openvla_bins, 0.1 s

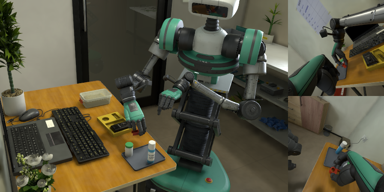R -15 149 1225, 12 84 53, 31 47 -82, 14, tips 15 30 124, 24 59 125, 7 60 125, -10 41 57, -21 40 52. L 72 76 1282, -37 93 1, 50 19 84, 0, tips 21 -44 80, 17 -47 124, 6 -44 74, -10 -41 66, -22 -38 60. Base. Camera 760, 5 -89 -45

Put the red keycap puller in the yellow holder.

122 123 134 127 141 135 0 128 128 128 128 128 128 128 128 128 128 128 128 128 128 128 128 128 128 128 128 128 0 128 128 128 128 128 128 128 128 128 128 128 128 128 128 128 128 128 128
